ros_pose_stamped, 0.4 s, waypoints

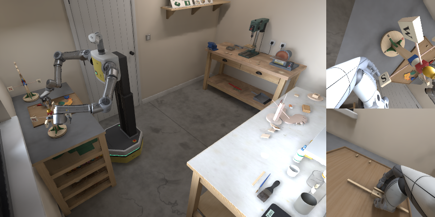R 636 -294 898, 2 21 -98, 99 -11 0, 29, tips 15 28 134, 25 73 135, 7 73 135, -11 43 71. L 580 275 1077, -46 -89 2, 2 1 100, 42, tips 13 -11 130, 16 -91 131, 7 -47 80, -11 -43 71. Base. Camera 796 1778 2081, -53 -61 -59, -76 65 0
right_pose: {position: {x: 0.6360, y: -0.2943, z: 0.8982}, orientation: {x: -0.739, y: -0.665, z: -0.077, w: 0.071}}
right_gripper: {position: 0.0290}
right_thumb: {thumb_x: 0.0148, thumb_y: 0.0281, thumb_z: 0.1344}
right_index: {index_x: 0.0253, index_y: 0.0733, index_z: 0.1352}
right_middle: {middle_x: 0.0070, middle_y: 0.0733, middle_z: 0.1352}
right_ring: {ring_x: -0.0111, ring_y: 0.0435, ring_z: 0.0712}
left_pose: {position: {x: 0.5802, y: 0.2750, z: 1.0767}, orientation: {x: 0.683, y: -0.162, z: -0.173, w: 0.691}}
left_gripper: {position: 0.0418}
left_thumb: {thumb_x: 0.0125, thumb_y: -0.0110, thumb_z: 0.1297}
left_index: {index_x: 0.0158, index_y: -0.0909, index_z: 0.1310}
left_middle: {middle_x: 0.0065, middle_y: -0.0470, middle_z: 0.0802}
left_ring: {ring_x: -0.0110, ring_y: -0.0432, ring_z: 0.0715}
base: {forward: 0.0000, left: 0.0000, turn_left: 0.000}

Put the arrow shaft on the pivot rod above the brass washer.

right_pose: {position: {x: 0.6363, y: -0.2947, z: 0.8910}, orientation: {x: -0.737, y: -0.668, z: -0.078, w: 0.068}}
right_gripper: {position: 0.0292}
right_thumb: {thumb_x: 0.0153, thumb_y: 0.0279, thumb_z: 0.1344}
right_middle: {middle_x: 0.0070, middle_y: 0.0736, middle_z: 0.1352}
right_ring: {ring_x: -0.0111, ring_y: 0.0436, ring_z: 0.0705}
left_pose: {position: {x: 0.5801, y: 0.2747, z: 1.0767}, orientation: {x: 0.685, y: -0.158, z: -0.176, w: 0.689}}
left_gripper: {position: 0.0412}
left_thumb: {thumb_x: 0.0118, thumb_y: -0.0116, thumb_z: 0.1301}
left_index: {index_x: 0.0158, index_y: -0.0910, index_z: 0.1310}
left_middle: {middle_x: 0.0066, middle_y: -0.0471, middle_z: 0.0787}
left_ring: {ring_x: -0.0111, ring_y: -0.0432, ring_z: 0.0708}
base: {forward: 0.0004, left: 0.0000, turn_left: 0.000}
